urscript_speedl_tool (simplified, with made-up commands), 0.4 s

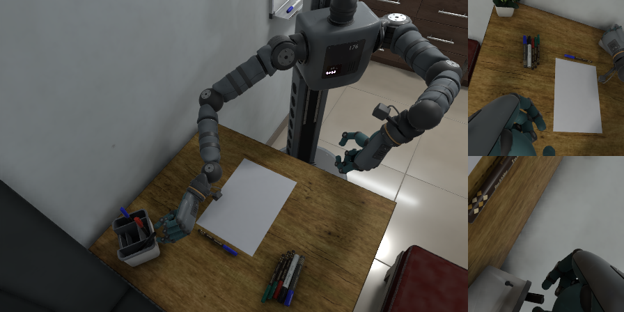R -273 801 360, -93 24 -27, 28 0 -96, 15, tips 15 26 124, 15 67 125, 6 44 75, -10 40 66, -21 39 60. L 221 662 511, -51 57 65, 28 -60 75, 12, tips 18 -27 107, 18 -66 108, 6 -43 74, -10 -40 66, -22 -39 59. Camera 1656, -6 79 61, 100 8 0

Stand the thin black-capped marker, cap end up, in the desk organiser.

right: speedl(in_tool([-0.002, 0.000, 0.032, 0.00, 0.00, 0.00]), a=5)
right: rq_move(216)
right: set_thumb([0.000, 0.000, 0.000])
right: set_index([0.000, 0.000, 0.000])
right: set_middle([0.000, 0.000, 0.000])
right: set_ring([0.000, 0.000, 0.000])
right: set_little([0.000, 0.000, 0.000])
left: speedl(in_tool([0.000, 0.000, 0.000, 0.00, 0.00, 0.00]), a=5)
left: rq_move(222)
left: set_thumb([0.000, 0.000, 0.000])
left: set_index([0.000, 0.000, 0.000])
left: set_middle([0.000, 0.000, 0.000])
left: set_ring([0.000, 0.000, 0.000])
left: set_little([0.000, 0.000, 0.000])
